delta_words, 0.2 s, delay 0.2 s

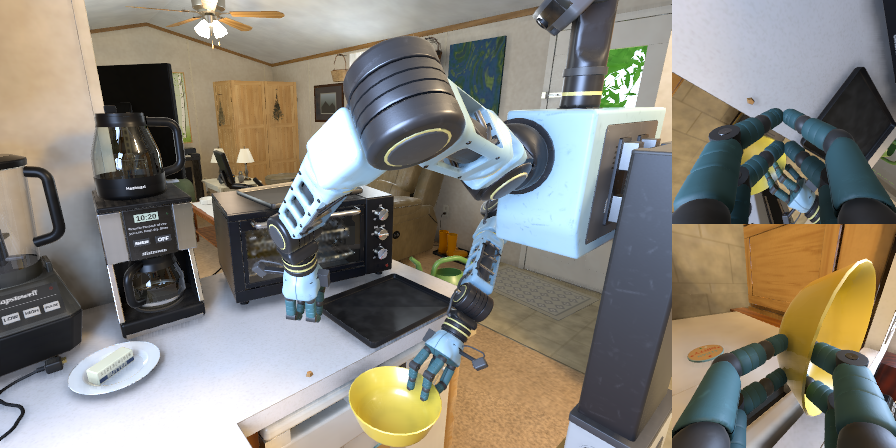R 169 569 652, -57 71 -42, -54 -71 -46, 0, tips 18 -3 128, 19 11 130, -19 10 129, -19 -3 126. L -61 383 658, 4 92 39, 21 -39 90, 0, tips 18 6 132, 19 -8 132, -19 -6 132, -19 7 132. Camera 1434, 0 29 96, 100 2 0

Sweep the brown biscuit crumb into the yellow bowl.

R left 12 down 32 away 18 tipaway 0t500521487i500461467m500464471r500525483 L left 6 down 9 near 6 tipnear 9 ccw 17 tipleft 5t500496498i500505497m500507497r500495497
